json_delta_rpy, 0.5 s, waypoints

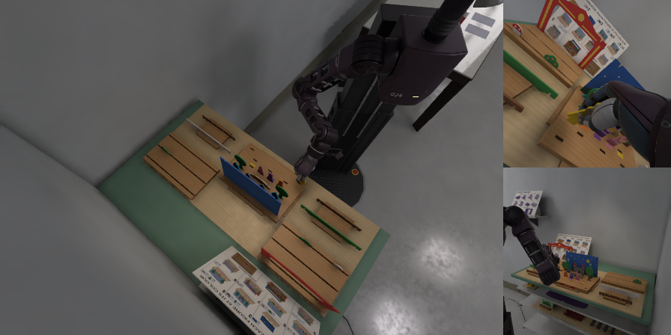R 348 -283 981, 10 -6 -99, 85 -52 11, 0, tips 12 33 104, 20 45 105, 5 46 105, -8 35 48, -18 35 43. Base. Camera 782 -425 1953, -42 -6 -90, -14 99 0

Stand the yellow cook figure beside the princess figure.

{"arm": {"position": {"x": -66.8, "y": -93.2, "z": -9.7}, "rotation": {"roll": -1.2, "pitch": -2.1, "yaw": -0.5}, "thumb": {"thumb_x": 1.4, "thumb_y": 11.5, "thumb_z": -4.4}, "index": {"index_x": -1.1, "index_y": -6.0, "index_z": -1.7}, "middle": {"middle_x": -0.2, "middle_y": -4.1, "middle_z": -1.9}, "ring": {"ring_x": -0.4, "ring_y": -0.7, "ring_z": 0.5}, "little": {"little_x": 0.3, "little_y": 0.0, "little_z": -0.1}}, "base": {"forward": 0.3, "left": 0.9, "turn_left": 0.0}}
